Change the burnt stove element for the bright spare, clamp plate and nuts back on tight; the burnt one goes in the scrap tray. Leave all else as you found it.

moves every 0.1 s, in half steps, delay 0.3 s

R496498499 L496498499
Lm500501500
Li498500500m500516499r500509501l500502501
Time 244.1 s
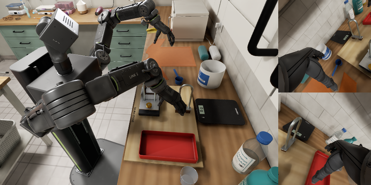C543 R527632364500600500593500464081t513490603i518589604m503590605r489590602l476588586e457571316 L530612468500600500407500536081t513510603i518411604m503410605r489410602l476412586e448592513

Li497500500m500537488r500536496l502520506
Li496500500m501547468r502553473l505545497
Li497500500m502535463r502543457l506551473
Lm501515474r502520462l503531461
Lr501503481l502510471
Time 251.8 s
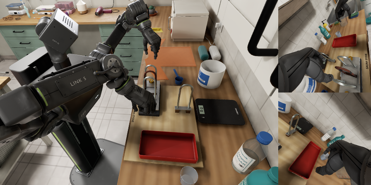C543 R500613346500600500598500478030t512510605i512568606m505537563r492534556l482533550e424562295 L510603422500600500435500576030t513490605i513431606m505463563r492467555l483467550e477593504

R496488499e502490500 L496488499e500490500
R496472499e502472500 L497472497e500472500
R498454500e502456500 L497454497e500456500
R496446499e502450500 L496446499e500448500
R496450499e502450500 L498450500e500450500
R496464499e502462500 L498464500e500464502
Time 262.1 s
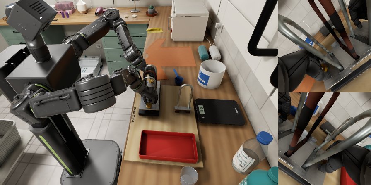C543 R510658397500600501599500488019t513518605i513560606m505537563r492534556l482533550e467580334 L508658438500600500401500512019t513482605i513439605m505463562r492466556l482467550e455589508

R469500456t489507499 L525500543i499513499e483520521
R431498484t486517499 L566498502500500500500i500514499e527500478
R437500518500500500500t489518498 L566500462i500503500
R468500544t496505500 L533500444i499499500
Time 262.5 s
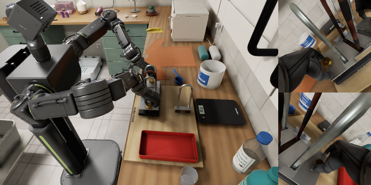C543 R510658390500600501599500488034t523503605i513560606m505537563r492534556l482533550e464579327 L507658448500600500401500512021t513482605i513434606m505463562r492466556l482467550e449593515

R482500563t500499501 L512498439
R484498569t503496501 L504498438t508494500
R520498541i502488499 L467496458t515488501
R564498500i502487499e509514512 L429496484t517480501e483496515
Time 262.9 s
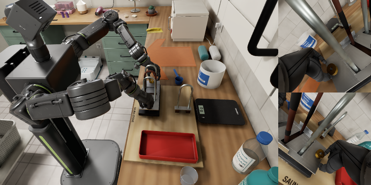C543 R502658392500600500599500487018t510521604i511567606m505537563r492534556l482533550e465578331 L516658443499600500401499513025t503489604i513440605m505463562r492466556l482467550e456592508

R564500464i500497500e499510482 L437498520t509482498
R531500448i500501500e492504462 L467498548t500497499
R510498439e485498449 L482498565t496503500
R506498434t494504499 L488500567t496505501
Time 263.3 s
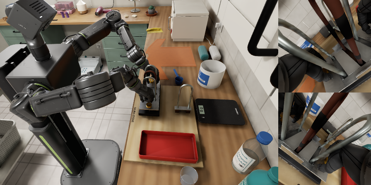C543 R508658398499600500599501488017t512518605i513559605m505537563r492534556l482533550e467580334 L510657437500600500401500513017t516481604i512440605m505463562r492466556l482467550e456591508

R469498454t487508499 L524500539i499513500
R431498484t486517499 L566498498i501512499
R439500520t492517498 L566498462i500503500
R469502546t499504500e513494545 L533500446i500499500e547486453
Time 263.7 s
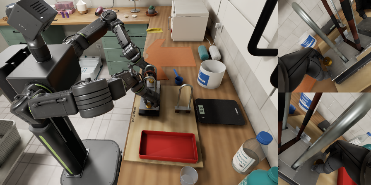C543 R510657390500600500599500488033t521503605i513560605m505537563r492534556l482533550e464579326 L507657448500600499401501513019t513481604i512435605m505463562r492466556l482467550e448593515

R482500565t501499501e518496561 L512498439
R484498569t502496501 L504498438t507494500
R522498541t502497500i503487499 L467496458t515488501
R566498498i501487499 L429496486t518479501
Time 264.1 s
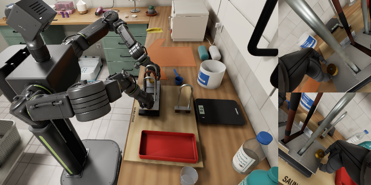C543 R502657392500600500599500487019t510521604i511568606m505537563r492534556l482533550e465578331 L516657443499600500401499513025t503489604i513440605m505463562r492466556l482467550e456591508

R566500462i500497500 L437498520t510481499
R531500446i499501500e490500463 L467500546t500497500
R510498439 L482500563t496503500e451510547
R506498436t493505500i500501500 L486500567e450508543
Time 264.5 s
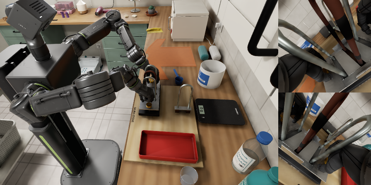C543 R508657398500600500599501488017t513518604i513559605m505537563r492534556l482533550e467580334 L510657437500600500401500513017t516481604i513440605m505463562r492466556l482467550e456591508

R469498454t489508500 L522500539i499512499
R431498482t486517500 L566498498i500512499
R437500518t489518498 L566498462i500503499
R469502546t497505499 L533500446i500499500
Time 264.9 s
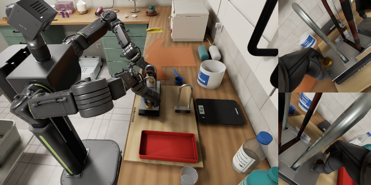C543 R510657390500600500599500488033t523503605i513560605m505537563r492534556l482533550e464579327 L507657448500600499401501513019t513481604i512435606m505463562r492466556l482467550e449593515

R482500565t500499500 L513498441e543488453
R484498569t503496501 L504498438e545488447
R520498541i503488500e512506539 L467496458t515489501e517490479
R564498498i501488499e507512512 L429496484t519480501e487500515
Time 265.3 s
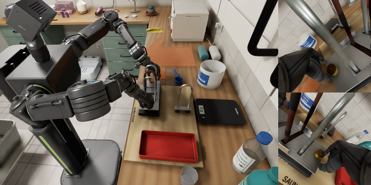C543 R502657392500600500599500487018t510522604i511568605m505537563r492534556l482533550e465578331 L516657443499600500401499513024t503488604i513440605m505463562r492466556l482467550e456591508

R566500460i500497500e499510480 L437498520t513481499e462506540
R531500446i499501500e492504460 L467500546t502496500
R510498439e485498447 L482500563t497502500
R506498436t493504499 L486500565t495504501i499504500
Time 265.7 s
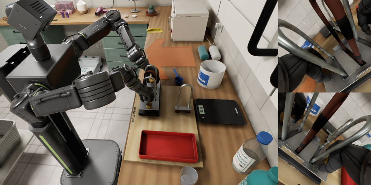C543 R508657398500600500599500488017t513518605i513559605m505537563r492534556l482533550e466580334 L510657437500600500401500513017t515481604i513439605m505463562r492466556l482467550e456590508

R469498454t487508499 L522500539t497503500i499512499
R431498482t485517499 L566498498t498502500i500512499
R437500518t491517498 L566498462i500503500
R469500546t498504499e513494545 L533500446i500499500
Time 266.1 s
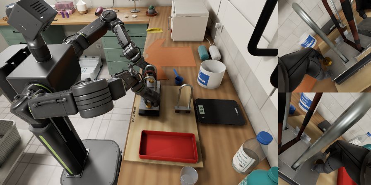C543 R510657390500600500599500488033t522503605i513560605m505537563r492534556l482533550e464579326 L507657448500600499401501513019t514481604i512435606m505463562r492466556l482467550e449593515

R482500565t501498500e518496561 L511498441
R478498571t503496501 L512498437t508494501
R477500549i502487500 L513496447t516489501
R485500519i502486499 Lt520479501
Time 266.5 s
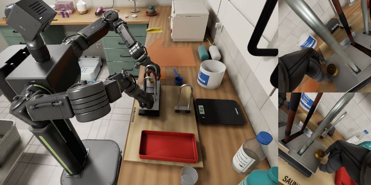C543 R502657392500600500599500487019t510521603i511568606m505537563r492534556l482533550e465578331 L516657443499600500401499513025t502489604i513440605m505463562r492466556l482467550e456591508

R496500498i501496499 Lt513474499
Ri500501500 Lt503489499
Lt497501500
Lt495505501
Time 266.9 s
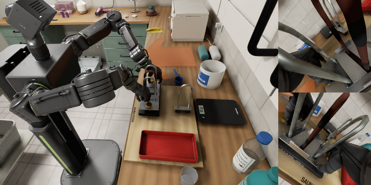C543 R499657400500600500599500488018t512518604i513559605m505537563r492534556l482533550e466578336 L518657435500600500401500513019t516483604i513439605m505463562r492466556l482467550e461591502

hold
R498498498 L496498498
R498498500 L496498500t499501500
Lt499501500
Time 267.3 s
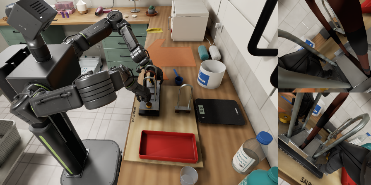C543 R499657401500600500599500488018t512518604i513560605m505537563r492534556l482533550e466578336 L518657435500600500401500512016t514480604i513439605m505463562r492466556l482467550e461591503

hold
hold
hold
hold
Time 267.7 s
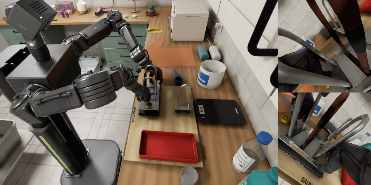C543 R499657401500600500599500488018t512518604i513560605m505537563r492534556l482533550e466578337 L518657436500600500401500512018t513481604i513439605m505463562r492466556l482467550e460591503

R543500487 L452498507e483496517
R581498477 L415498519e462498540
R572498460 L424498537e453502549
R531498446 L463498550
